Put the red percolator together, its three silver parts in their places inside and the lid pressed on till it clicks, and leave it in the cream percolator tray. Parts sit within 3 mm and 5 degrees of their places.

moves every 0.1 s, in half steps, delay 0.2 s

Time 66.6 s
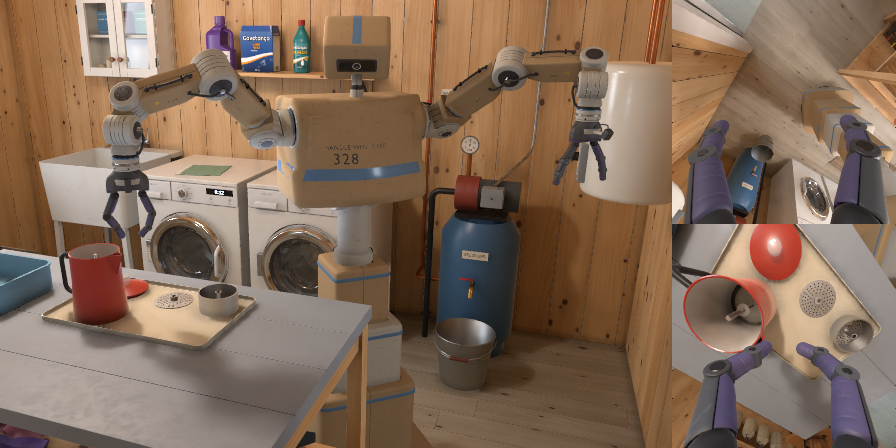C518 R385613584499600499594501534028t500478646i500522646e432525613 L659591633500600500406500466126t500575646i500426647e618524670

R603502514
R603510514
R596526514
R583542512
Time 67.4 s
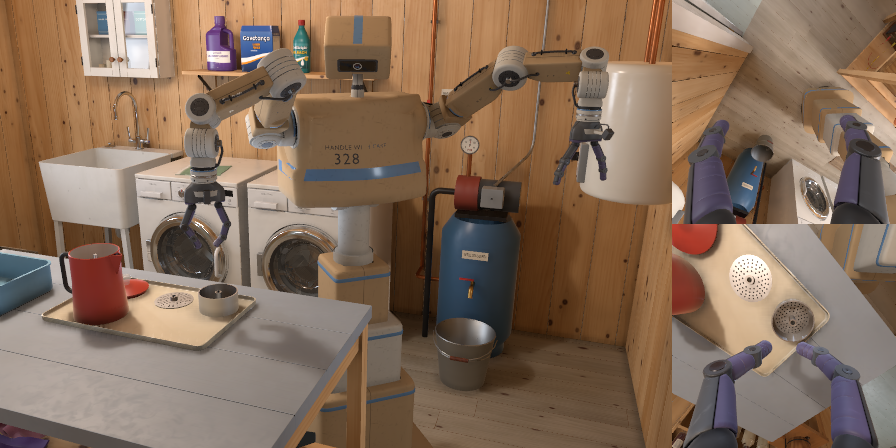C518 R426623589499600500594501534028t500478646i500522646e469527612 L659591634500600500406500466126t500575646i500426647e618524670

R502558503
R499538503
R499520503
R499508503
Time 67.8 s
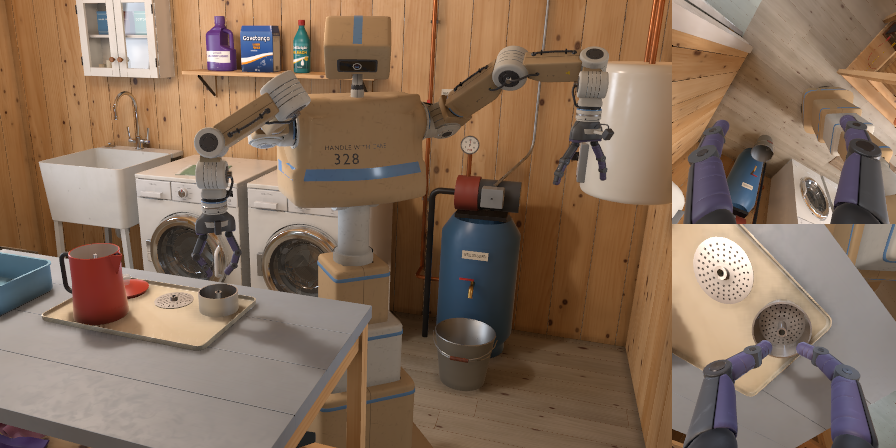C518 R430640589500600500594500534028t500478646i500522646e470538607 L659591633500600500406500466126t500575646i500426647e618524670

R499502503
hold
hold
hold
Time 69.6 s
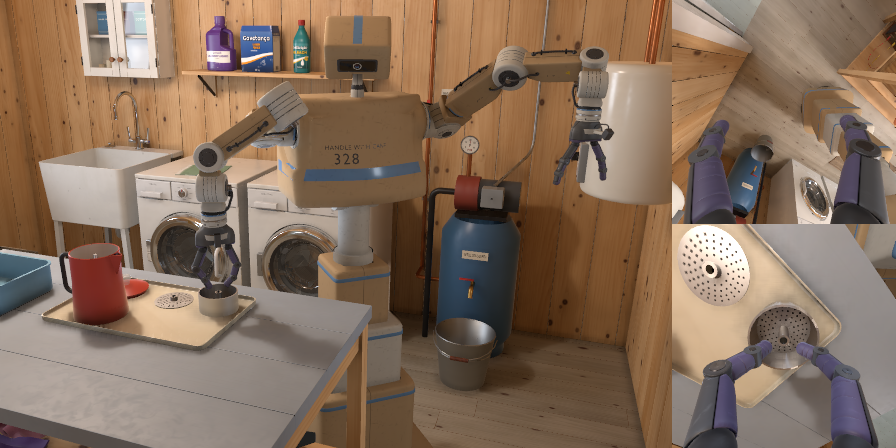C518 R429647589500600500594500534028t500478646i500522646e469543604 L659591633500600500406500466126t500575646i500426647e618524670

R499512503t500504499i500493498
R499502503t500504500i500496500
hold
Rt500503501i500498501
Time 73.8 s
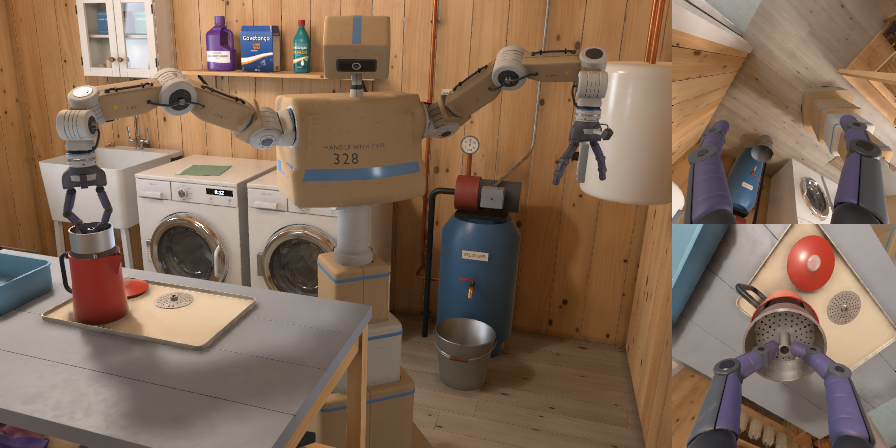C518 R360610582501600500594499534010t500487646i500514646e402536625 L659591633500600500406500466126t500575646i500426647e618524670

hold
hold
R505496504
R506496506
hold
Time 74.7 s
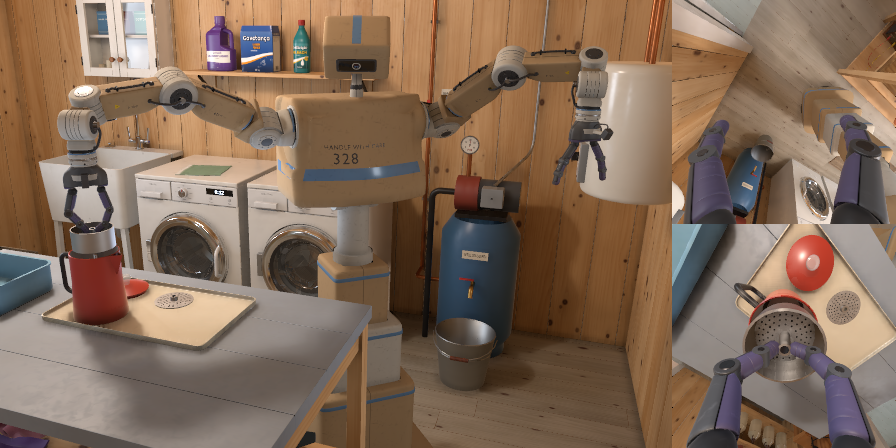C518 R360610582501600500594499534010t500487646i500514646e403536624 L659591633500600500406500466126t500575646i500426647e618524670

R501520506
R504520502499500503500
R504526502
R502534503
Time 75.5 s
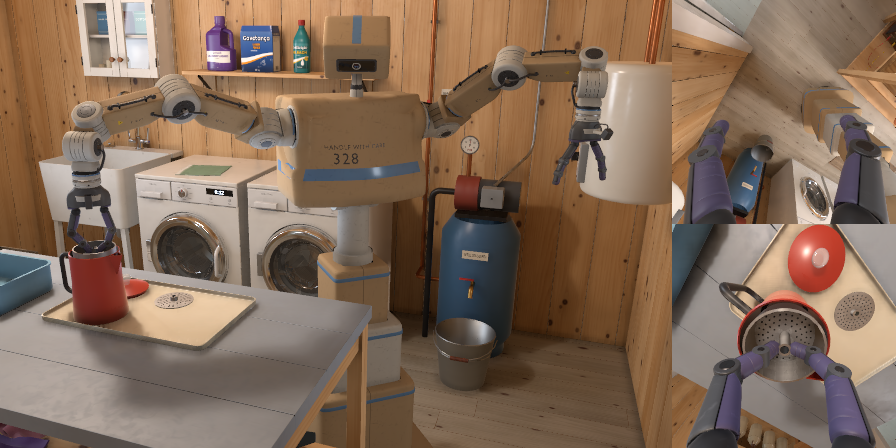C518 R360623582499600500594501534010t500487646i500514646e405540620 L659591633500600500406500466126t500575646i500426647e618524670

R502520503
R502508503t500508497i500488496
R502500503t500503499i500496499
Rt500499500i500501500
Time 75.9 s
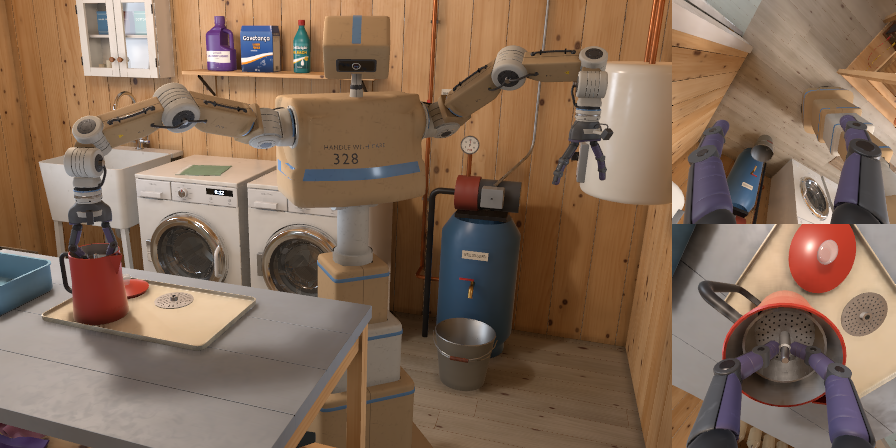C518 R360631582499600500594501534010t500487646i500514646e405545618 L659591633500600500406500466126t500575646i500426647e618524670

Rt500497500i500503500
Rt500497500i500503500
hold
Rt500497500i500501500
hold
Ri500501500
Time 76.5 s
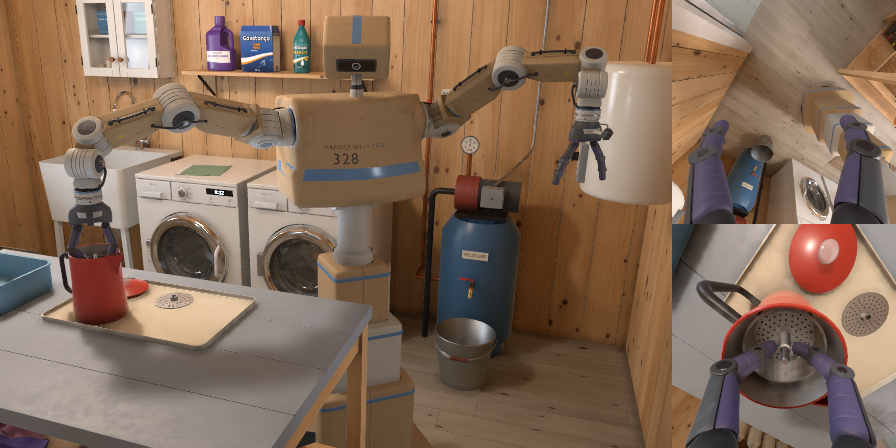C518 R360631582499600500594501534018t500482646i500517647e405545618 L659591633500600500406500466126t500575646i500426647e618524670

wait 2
R502478503
R502456503t500495500i500505500
R506432506
R515418510
R540432521
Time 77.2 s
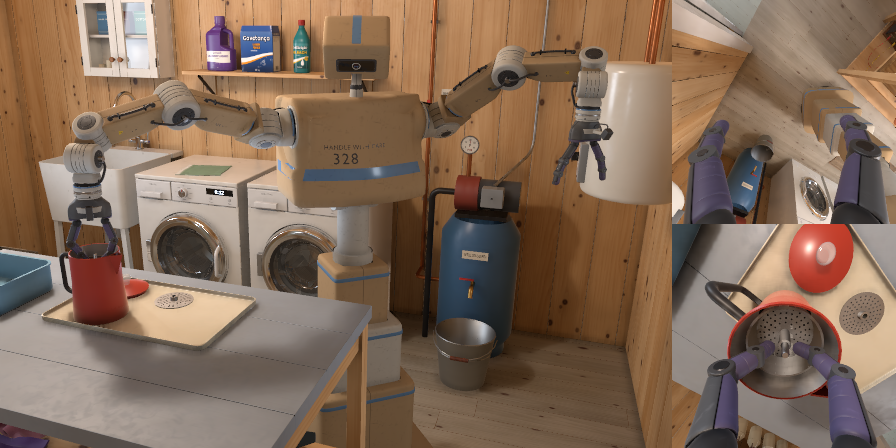C518 R360627582499600500594501534022t500480646i500519647e405543618 L659591633500600500406500466126t500575646i500426647e618524670

R563458533
R582478542
R593494548501500497500
R595510549
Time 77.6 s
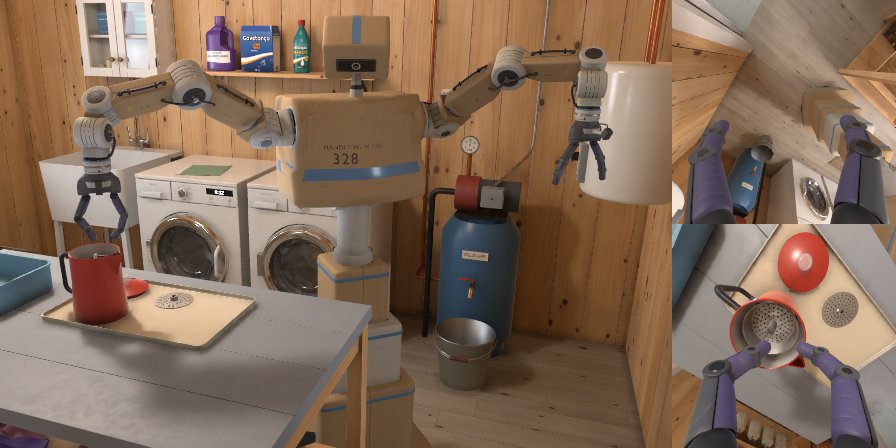C518 R368613585498600499594502534030t500476646i500523647e416530617 L659591634500600500406500466126t500575646i500426647e618524670

R591526549
R581548543
R568570537
R547588528
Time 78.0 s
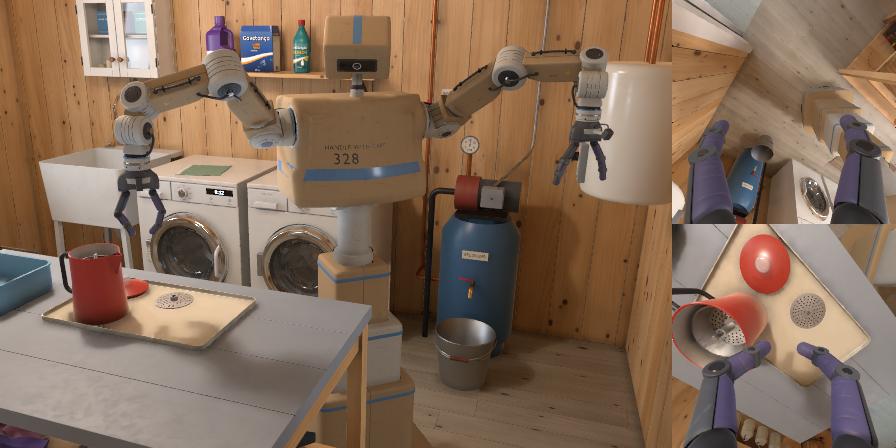C518 R388615595499600499594502534030t500476646i500523647e438526611 L659591633500600500406500466126t500575646i500426647e618524670

R526596517
R512596509
R503590505
R500568504
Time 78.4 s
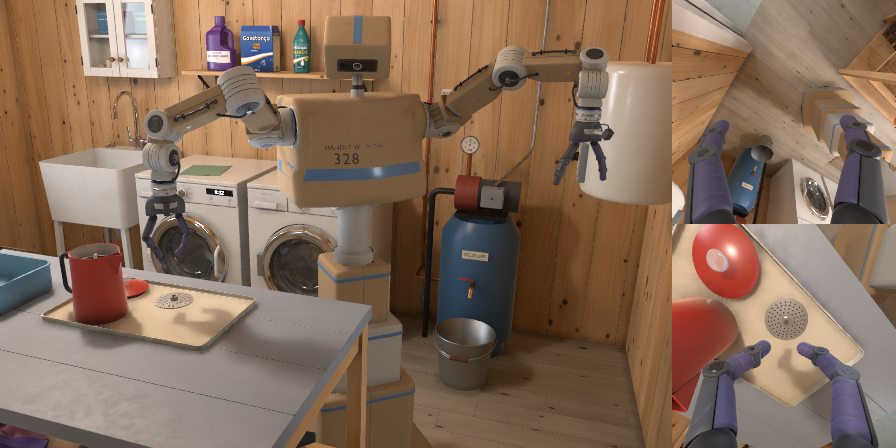C518 R399634600499600500594501534030t500476646i500523647e445536605 L659591633500600500406500466126t500575646i500426647e618524670

R500542504
R501520502
R501508502
R501502502500500500500
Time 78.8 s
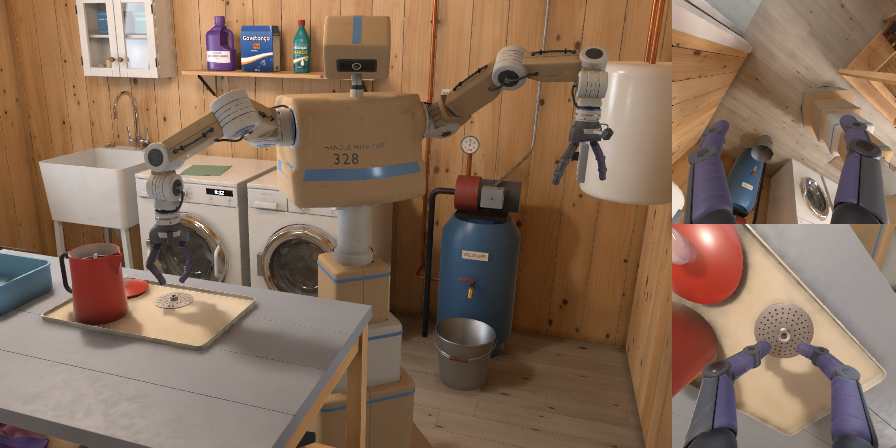C518 R399650601500600500594500534030t500476646i500523647e442547601 L659591633500600500406500466126t500575646i500426647e618524670

hold
hold
hold
hold
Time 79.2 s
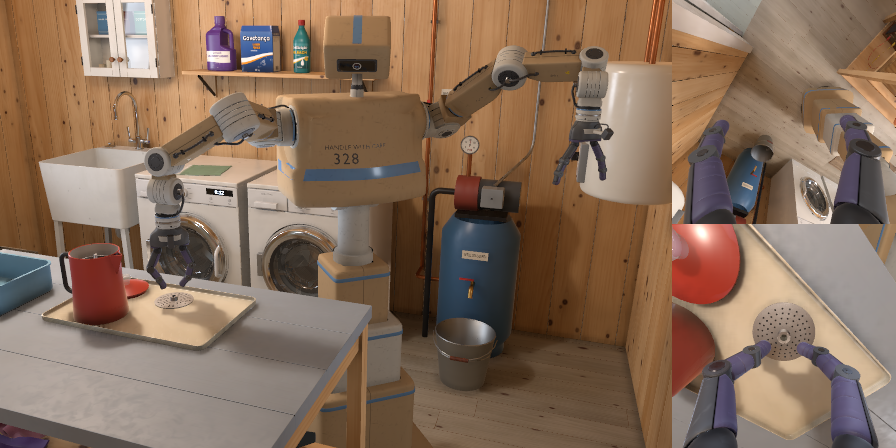C518 R399651601500600500594500534030t500476646i500523647e442549601 L659591633500600500406500466126t500575646i500426647e618524670

hold
hold
R498498504
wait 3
R501510502
R501524502
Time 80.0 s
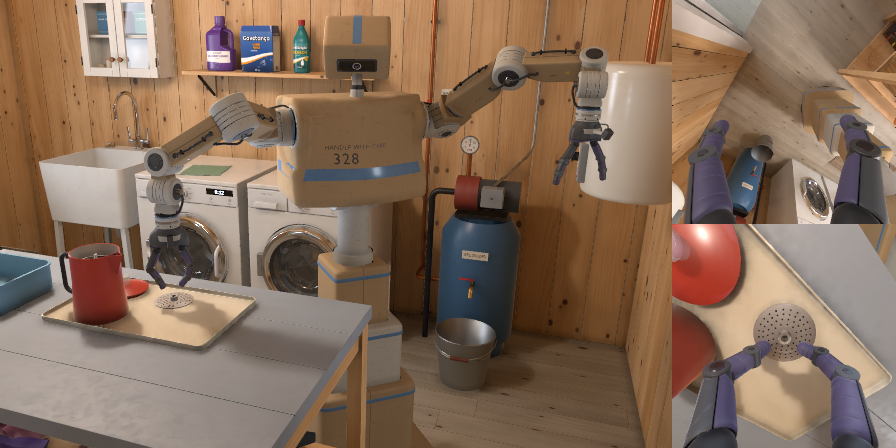C518 R399651601500600500594500534030t500476646i500523647e442549601 L659591633500600500406500466126t500575646i500426647e618524670

R501532502
R499532503t500506500i500494500
R499522503t500503500i500498500
R501510502t500505499i500492498
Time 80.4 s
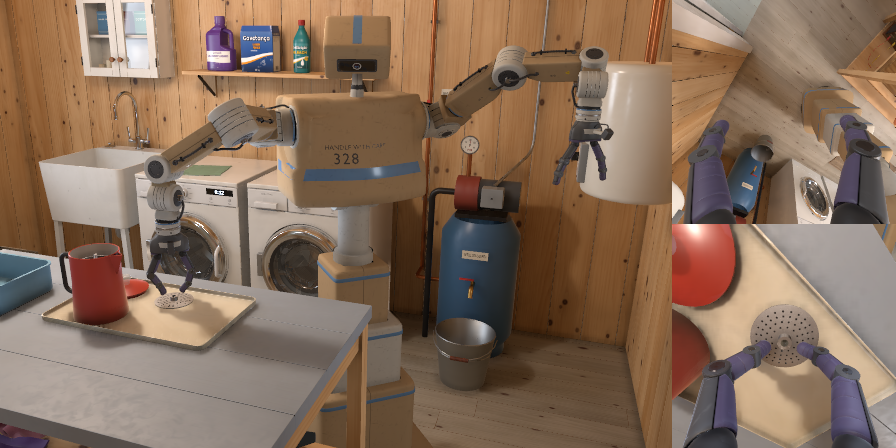C518 R399656601500600500594500534030t500476646i500523647e441552600 L659591633500600500406500466126t500575646i500426647e618524670

Rt500505500i500495500
hold
Ri500502501
R499500503t500501500i500499500
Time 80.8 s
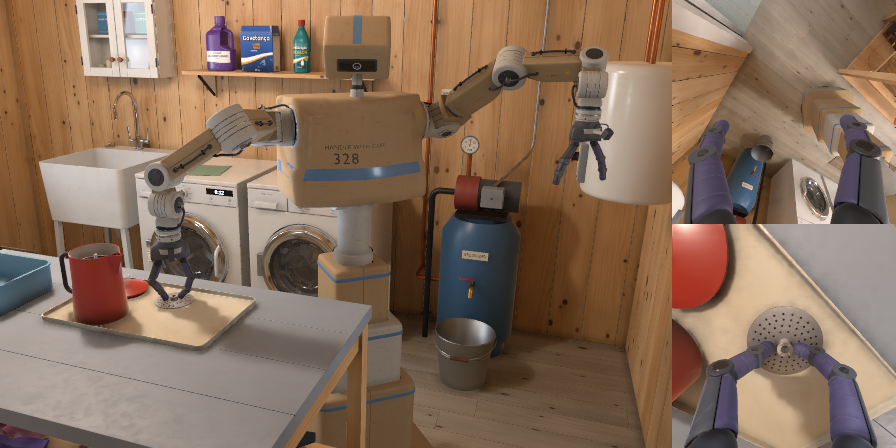C518 R399659601500600500594500534019t500482646i500517646e440555600 L659591633500600500406500466126t500575646i500426647e618524670

Rt500504498i500493498
Rt500508497i500487495
Rt500511495i500483493
Rt500510496
hold
Ri500485494
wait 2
R499482503
R499462503
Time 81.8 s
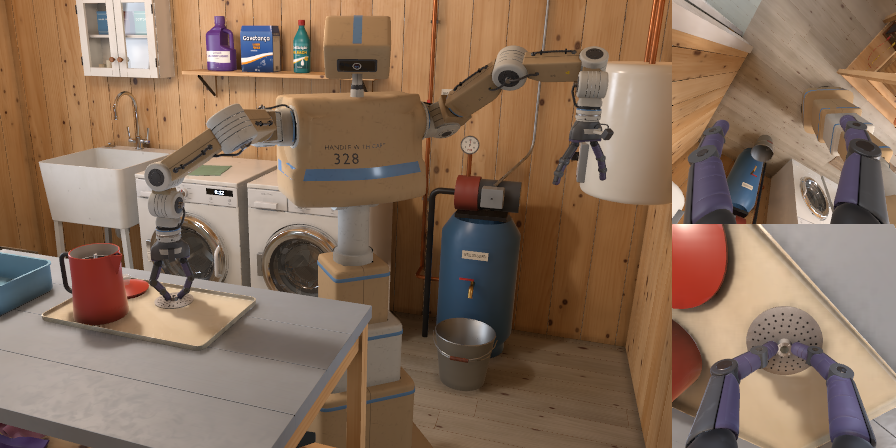C518 R399660601500600500594500534014t500485645i500516646e440555600 L659591633500600500406500466126t500575646i500426647e618524670

R498438501t500508497i500487495
R495418499
R489406497t500509497i500486495
R483400494i500485494
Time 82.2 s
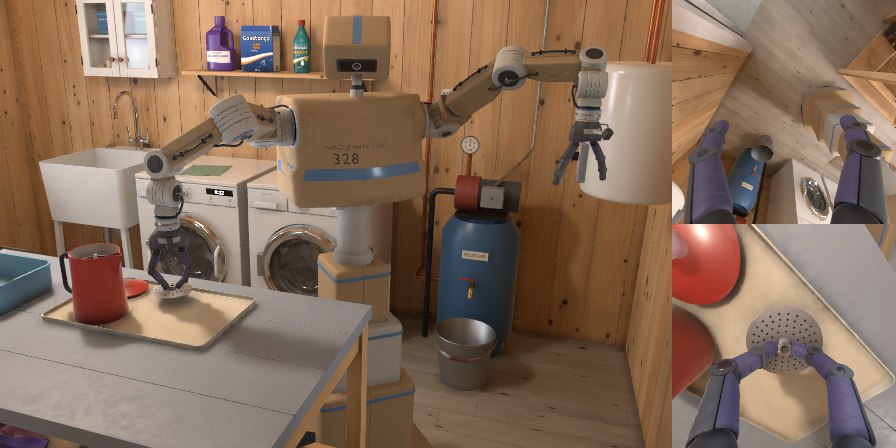C518 R398650600500600500594500534013t500485645i500515646e442550600 L659591633500600500406500466126t500575646i500426647e618524670

R473404490
R464406486t500510496
R455416482i500486495
R444422475
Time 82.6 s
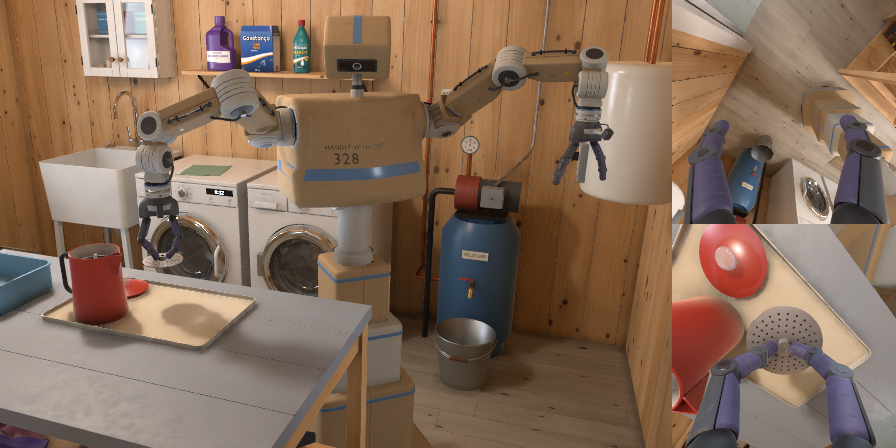C518 R394629598500600500594501534013t500485646i500515646e442536605 L659591633500600500406500466126t500575646i500426647e618524670

R431434469
R424450465
R418466462
R418480462
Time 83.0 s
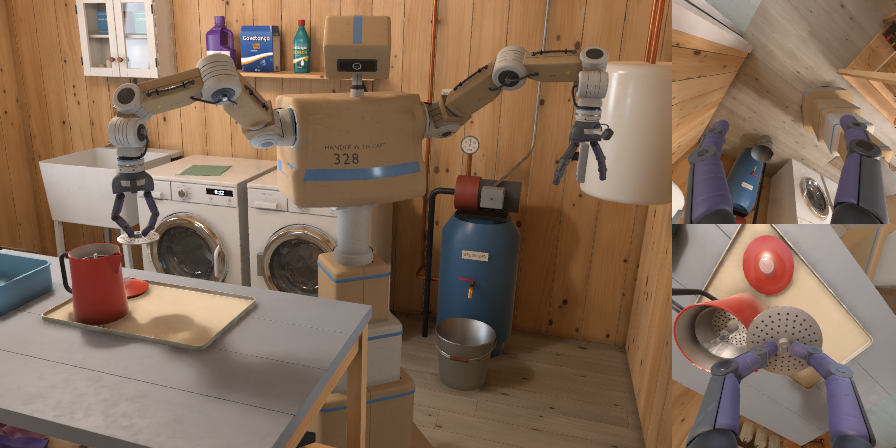C518 R381614592500600500594500534013t500485646i500515646e432528611 L659591633500600500406500466126t500575646i500426647e618524670

R424496465
R440510472
R466518485
R487522494
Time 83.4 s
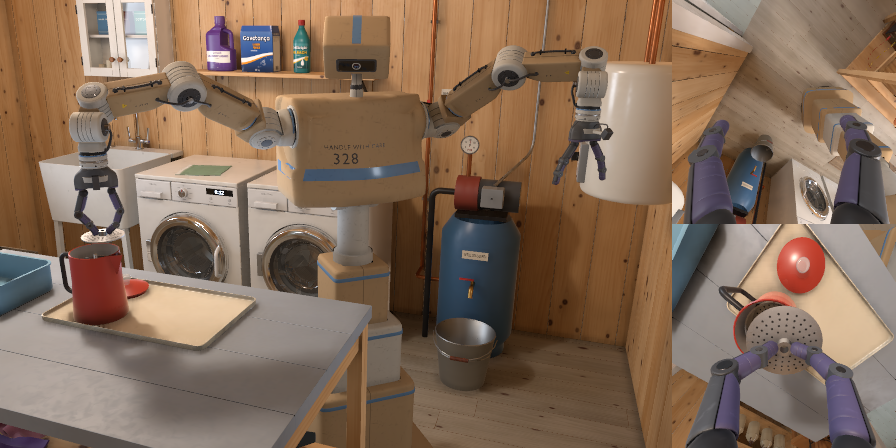C518 R364612584500600501594499534013t500485646i500515646e410533620 L659591633500600500406500466126t500575646i500426647e618524670

R499516498
R501508502
R502502503
hold
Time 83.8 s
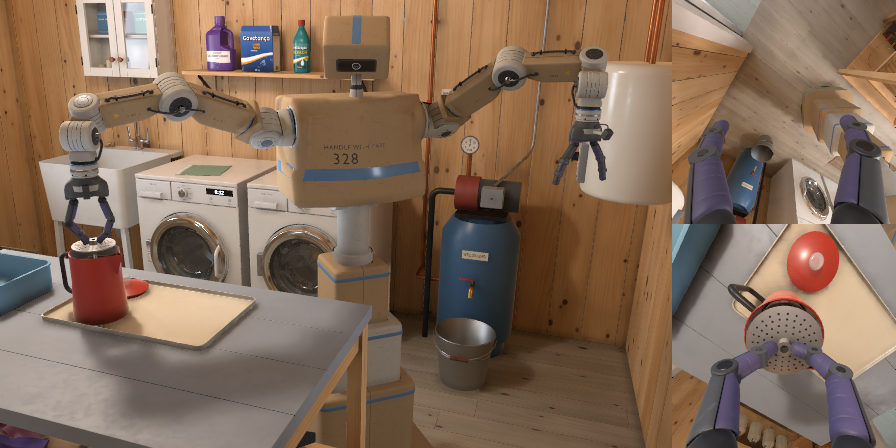C518 R360616582500600500594500534013t500485646i500515646e403539622 L659591633500600500406500466126t500575646i500426647e618524670

hold
hold
hold
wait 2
R503496505
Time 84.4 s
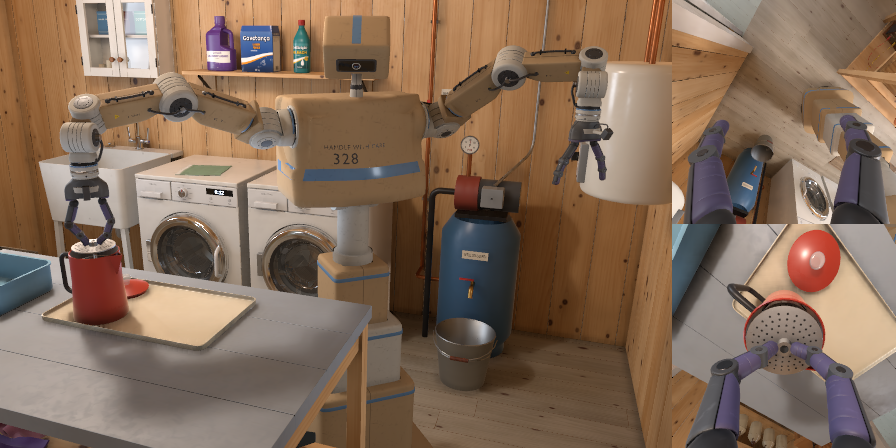C518 R360617582500600500594500534013t500485646i500515646e404539622 L659591633500600500406500466126t500575646i500426647e618524670

hold
hold
R504508502
R505520504
R503522505
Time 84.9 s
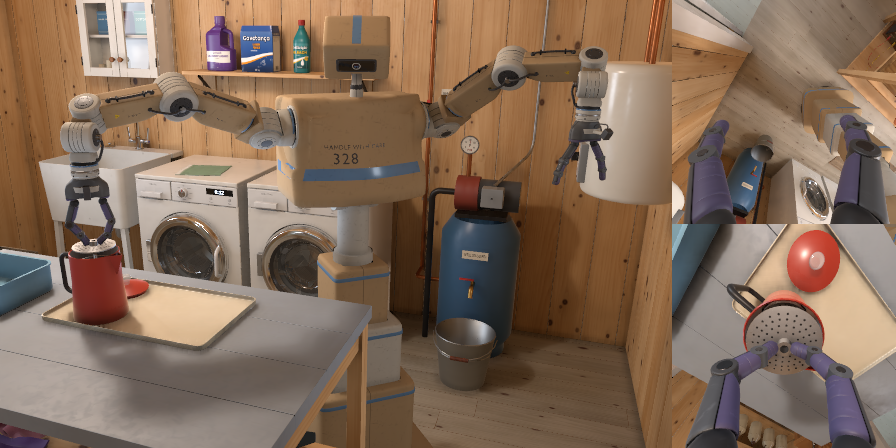C518 R360617582500600500594500534013t500485646i500515646e404539622 L659591633500600500406500466126t500575646i500426647e618524670

R502520503498500501500
R502522503
R502522503
R501516502
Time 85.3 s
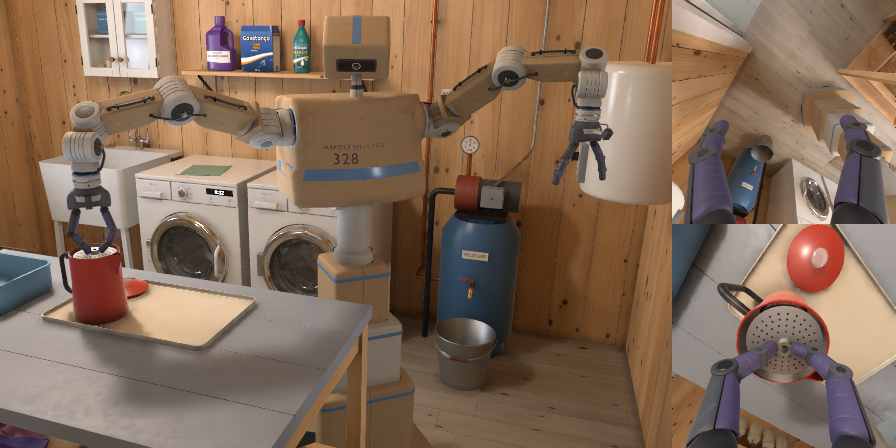C518 R361623582500600500594501534013t500485646i500515646e405541620 L659591633500600500406500466126t500575646i500426647e618524670

R499508503t500507497i500489496
R500502504t500502499i500496499
Rt500499500i500501500
Rt500497500i500503500
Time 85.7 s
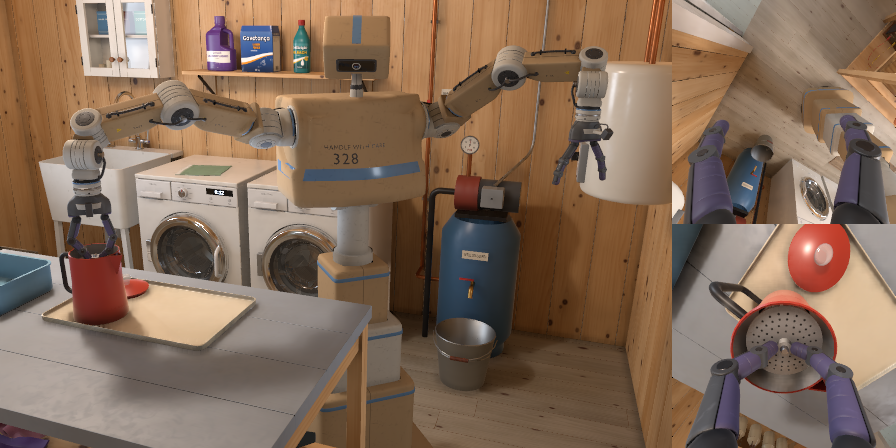C518 R360626582500600500594501534013t500485646i500515646e405544619 L659591633500600500406500466126t500575646i500426647e618524670

Rt500496500i500504500
hold
hold
Rt500499500
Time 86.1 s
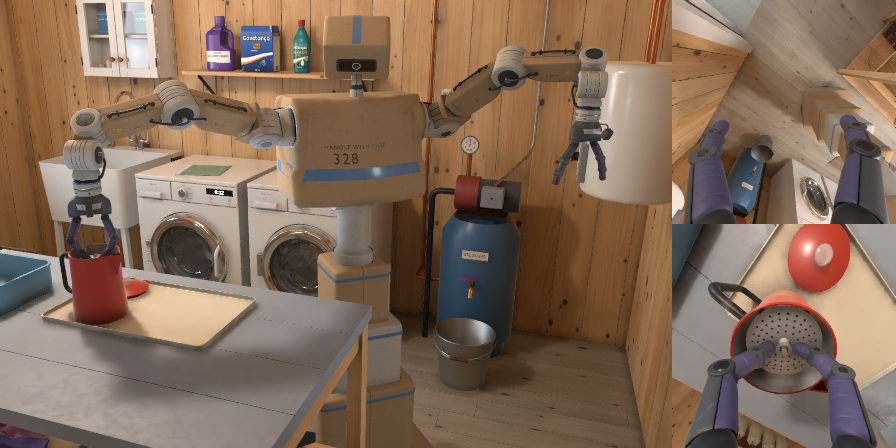C518 R360626582499600500594501534020t500481646i500518646e405544619 L659591633500600500406500466126t500575646i500426647e618524670

Ri500501500
Ri500501500
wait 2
R502478503t500491500i500509500
R503456505
R504438519
R506436538
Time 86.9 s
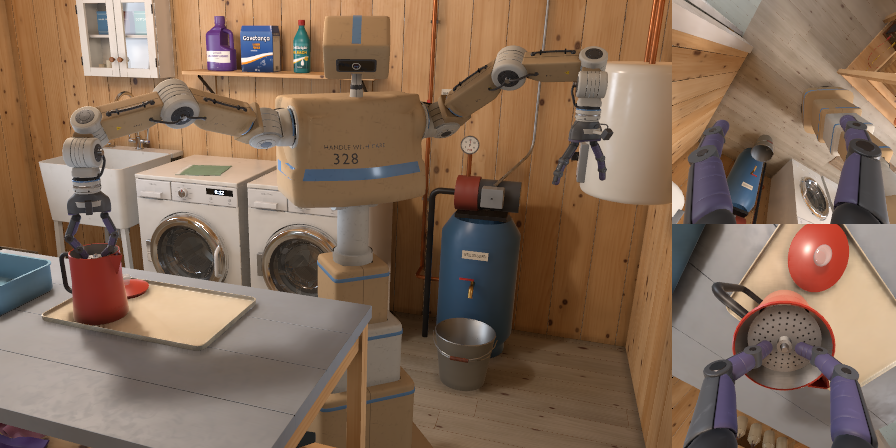C518 R360624582499600499594501534031t500476646i500523646e405543619 L659591633500600500406500466126t500575646i500426647e618524670

R510458568
R513486594502500499500
R514512603
R511534598
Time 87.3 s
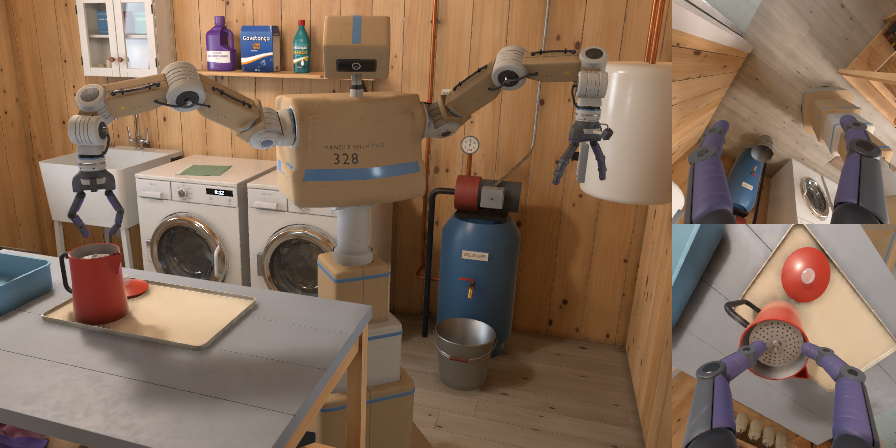C518 R362614592499600499594501534041t500471646i500528646e409533620 L659591633500600500406500466126t500575646i500426647e618524670

R510558585
R508578565
R505588541
R502588524
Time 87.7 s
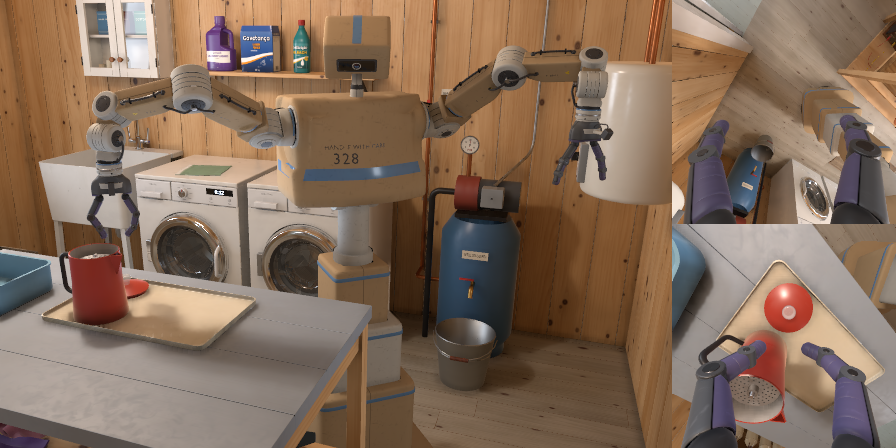C518 R364624611500600499594501534041t500471646i500528646e415534615 L659591633500600500406500466126t500575646i500426647e618524670

R503570512
R502542503
R501522502
R502510503
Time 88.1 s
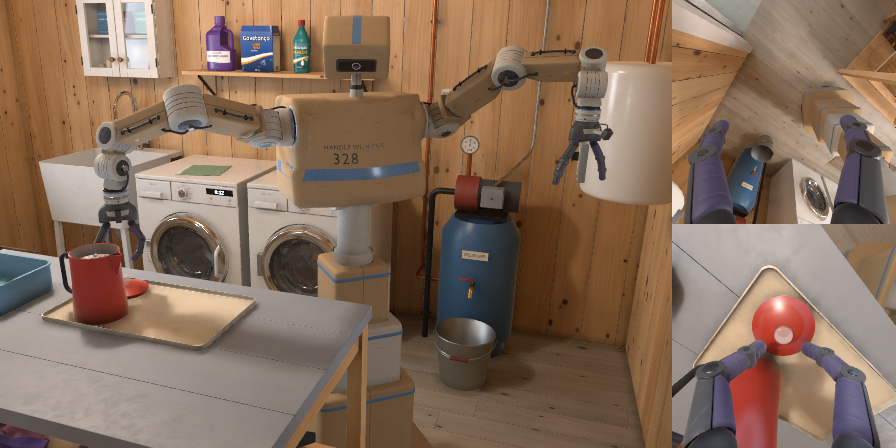C518 R364641616500600500594500534041t500471646i500528646e412545613 L659591633500600500406500466126t500575646i500426647e618524670

hold
hold
hold
hold
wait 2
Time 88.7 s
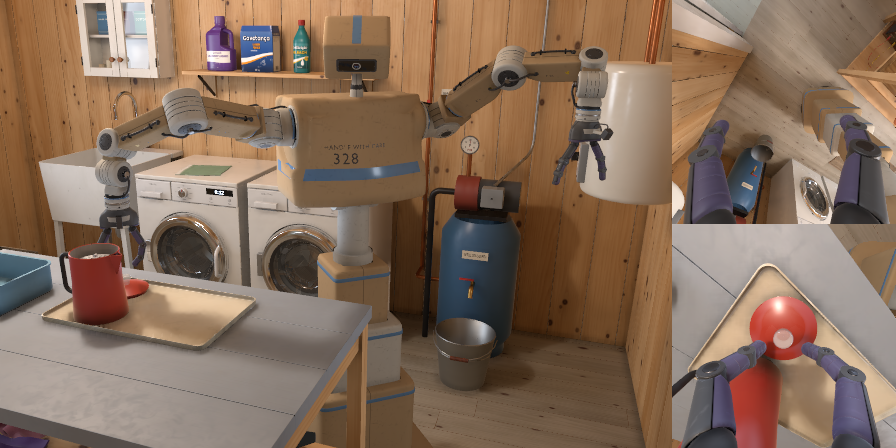C518 R364644616500600500594500534041t500471646i500528646e411547612 L659591633500600500406500466126t500575646i500426647e618524670

R502514499
R502530496
R502538499
R503538501t500505500i500495500
R503528501t500511500i500489500
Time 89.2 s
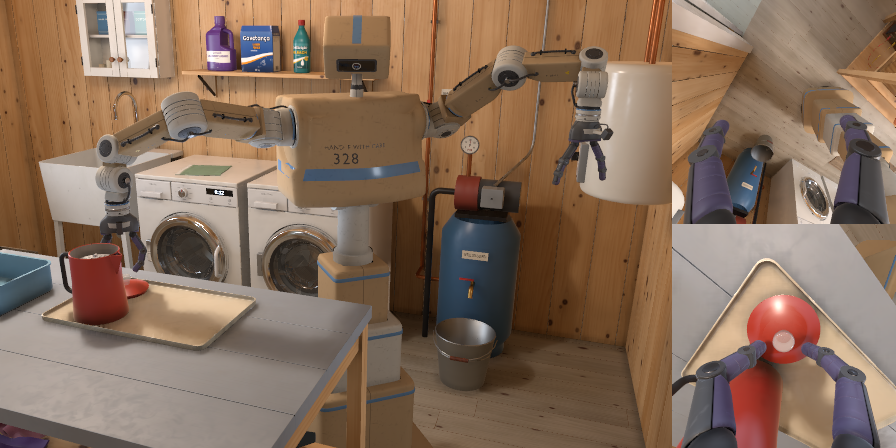C518 R364649615500600500594500534041t500471646i500528646e411549612 L659591633500600500406500466126t500575646i500426647e618524670

R501512502t500511500
R502502503500500500500t500511500i500489500
R502498503t500502499i500497499
Rt500507497i500489496
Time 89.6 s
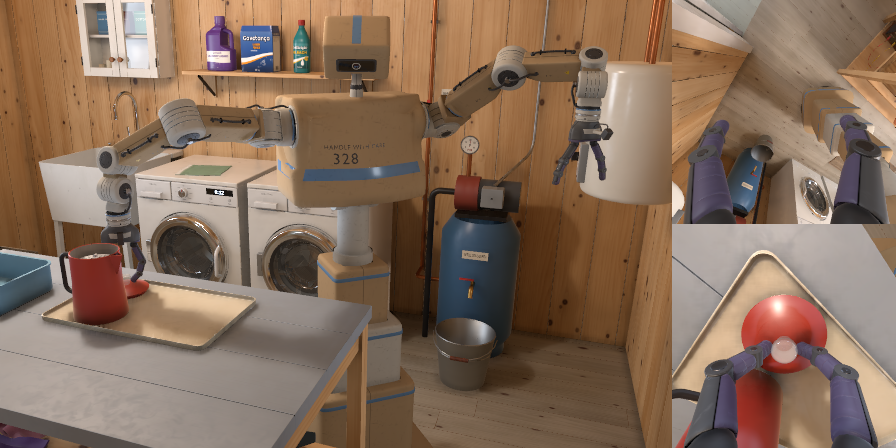C518 R364654615500600500594500534025t500480646i500521647e409553612 L659591633500600500406500466126t500575646i500426647e618524670

Rt500512494i500480491
Rt500515494i500478490
Rt500515494i500477490
Ri500478491
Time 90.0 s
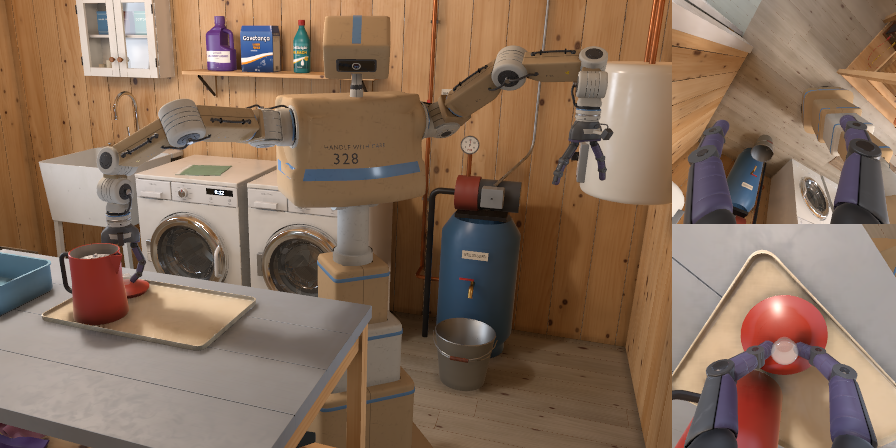C518 R364655615500600500594500534020t500482645i500519646e409553612 L659591633500600500406500466126t500575646i500426647e618524670

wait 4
R499496503
hold
R501496502
hold
hold
R501476502
R501454502
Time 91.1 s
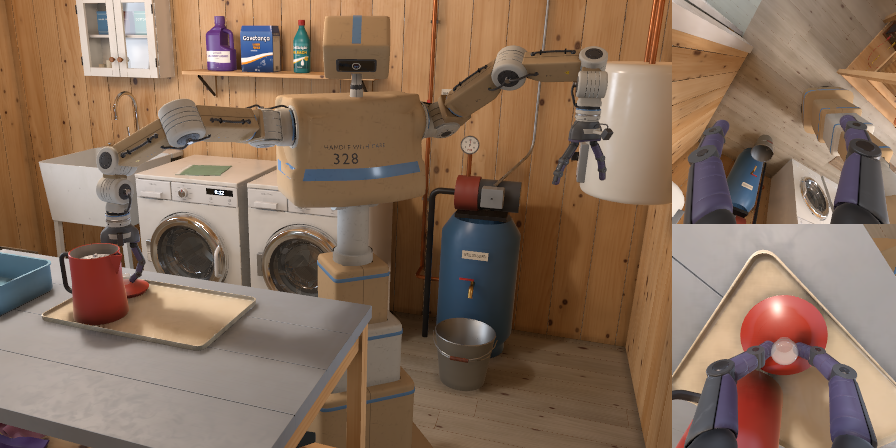C518 R364654614500600500594500534020t500482645i500518645e409553612 L659591633500600500406500466126t500575646i500426647e618524670

R502426503
R502404503
R501394502
R501392502
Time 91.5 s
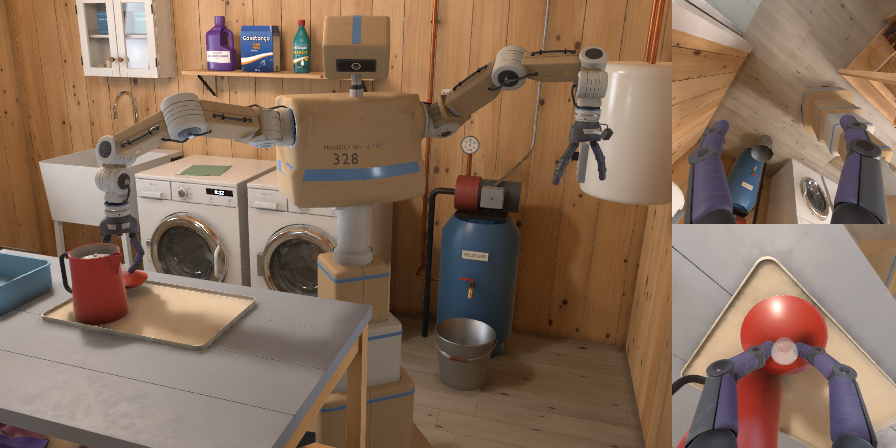C518 R364645614500600500594500534020t500482645i500518645e411548612 L659591633500600500406500466126t500575646i500426647e618524670

R500388500
R499392491e514432531
R497406467e504436539
R494422441e492456537
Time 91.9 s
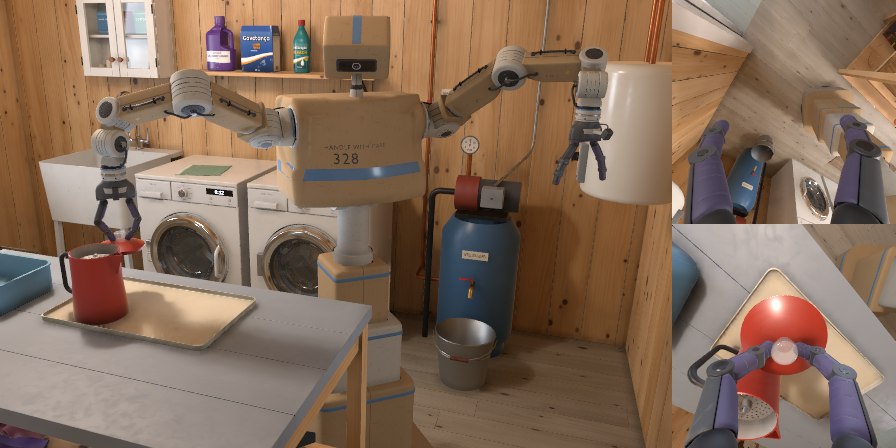C518 R364622614500600500594500534019t500482645i500518645e416535615 L659591633500600500406500466126t500575646i500426647e618524670

R490448415
R488478403
R488498403
R490508411
